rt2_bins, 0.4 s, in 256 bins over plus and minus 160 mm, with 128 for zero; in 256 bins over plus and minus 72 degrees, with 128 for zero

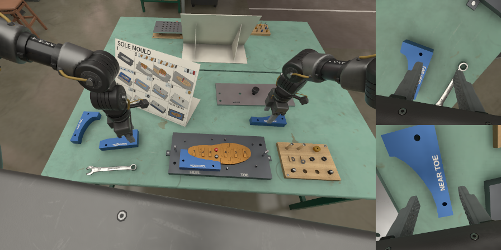R 620 -289 871, 0 0 -100, -100 -9 0, 60. L 392 272 948, 0 0 -100, -92 -40 0, 48. Base. Head 9 59. Camera 118 11 1516, 52 8 -85, 15 -99 0

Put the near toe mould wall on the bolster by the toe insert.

0 129 127 126 128 128 128 115 128 128 128 128 128 128 143 128 128 128 128 128
